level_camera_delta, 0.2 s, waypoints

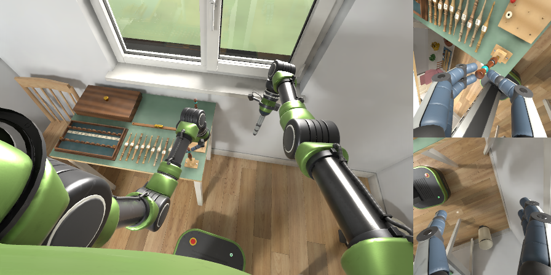R 244 747 532, 1 100 9, 43 -9 90, 126, tips 0 -75 146, 12 74 147, -12 74 147. L -80 847 433, -41 91 -9, 89 42 17, 17, tips 0 18 146, 12 -17 147, -12 -16 147. Camera 1034, 0 86 50, 100 0 0

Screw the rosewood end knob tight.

R500500500 L500500500501479500490t500496500i500505500m500504500
